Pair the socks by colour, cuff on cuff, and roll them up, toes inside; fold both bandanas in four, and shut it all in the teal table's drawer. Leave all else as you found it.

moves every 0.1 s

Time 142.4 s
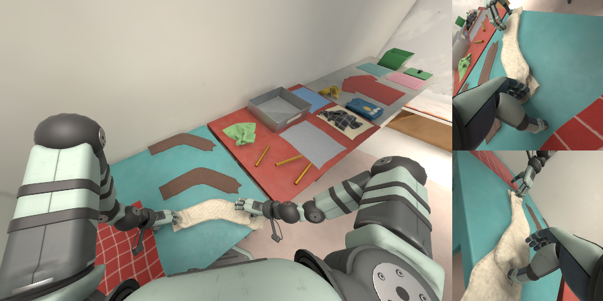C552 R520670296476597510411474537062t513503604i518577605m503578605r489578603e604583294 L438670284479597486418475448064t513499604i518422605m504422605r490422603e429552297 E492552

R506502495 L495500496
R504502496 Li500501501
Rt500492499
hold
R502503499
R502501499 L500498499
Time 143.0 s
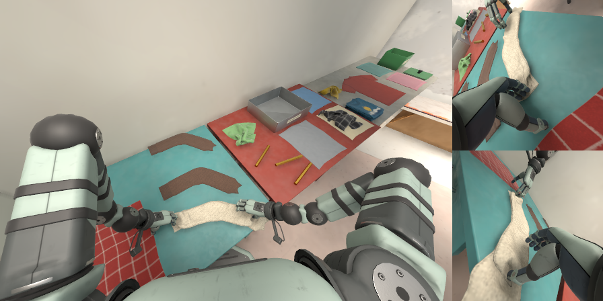C552 R521669295476597510411474537064t513501604i518577605m503578605r489578603e605583293 L437670284479597486418475448064t513499604i518422606m504422605r490422603e428553297 E492552

R502492499 L500489499
R501483499 L500481499
R500478499t500500501 L500477498
R499477502t500505501 L499478500
R495481514499500497500t500506501 L494482510502499497500
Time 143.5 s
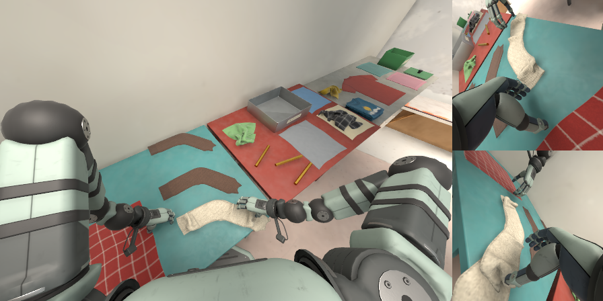C552 R521662295476597510411474537070t513495604i518577605m503578605r489578603e608576290 L437661283479597486418474448064t513499604i518423606m504423605r490422603e430542293 E492552

R491485526498500494500 L489486519503499495500
R489486533497500493500 L486488524504500494500
R489486532497500494500 L486489523504500494500
R489486531498500494500 L488487522504500494500
R491486529498500494500 L488487521504500495500
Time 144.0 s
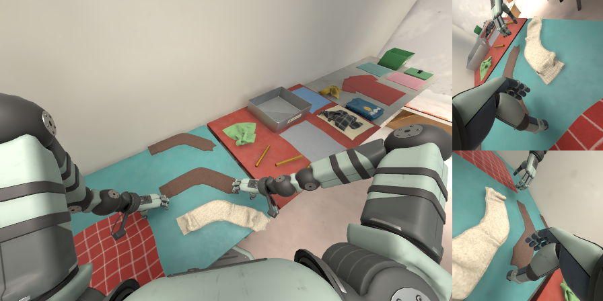C552 R517654312487599506408486537064t513501605i518577605m503578605r489578603e597559299 L431653296489599492417486447064t513499604i518423606m504423605r490422603e423536287 E492552

R491485530497500494500 L488487521504500495500
R490486531497500494500 L488487522504499494500
R490487531497500494500e475483508 L487488523504499494500
R491488527498500494500e479488506 L489489520503500495500
R495492515e487493504 L494493511502500497500
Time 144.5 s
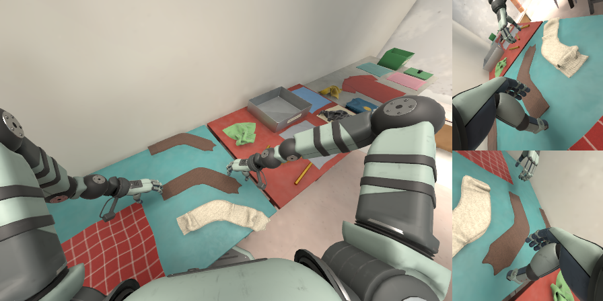C552 R513647327498600501407498537064t513501605i518577605m503578605r489578603e583548304 L425647307498600498416497446064t513499604i518423606m504423605r490422603e416535283 E492552

R499497503
R501500498500500500500
hold
hold
hold
